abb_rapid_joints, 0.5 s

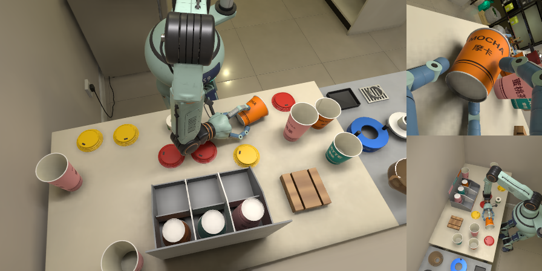R joints 36 58 113 56 79 -119, 305 -12 40, 2 96 -29, 88 12 47, 74, tips 0 -45 147, 39 22 147, -39 22 146. Torso joints 280. Base. Camera 637 -426 823, -39 28 -88, 58 82 0
MoveAbsJ [35.9,58.0,112.8,55.8,78.8,-119.3], vmax, fine, tool0;
g_MoveTo 73.6;
Set_thumb [0.0,-44.8,146.7];
Set_index [38.8,22.0,146.7];
Set_middle [-39.1,22.1,146.4];
Set_torso [280.0];
Set_base [0.0,0.0,0.0];

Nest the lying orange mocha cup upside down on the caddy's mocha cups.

MoveAbsJ [35.3,57.9,113.5,56.6,78.3,-119.7], vmax, fine, tool0;
g_MoveTo 49.4;
Set_thumb [0.0,-40.4,145.8];
Set_index [30.4,17.2,146.8];
Set_middle [-37.1,21.0,146.5];
Set_base [-0.1,0.0,0.0];
